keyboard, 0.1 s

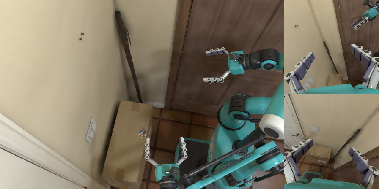R 250 1087 600, -85 50 16, 17 -1 99, 116. L 67 1084 285, -3 7 100, 100 5 3, 116. Camera 2655, -2 92 40, 100 2 0

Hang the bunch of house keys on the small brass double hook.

R> a8 f9 s2 i1 q2 l2 x40
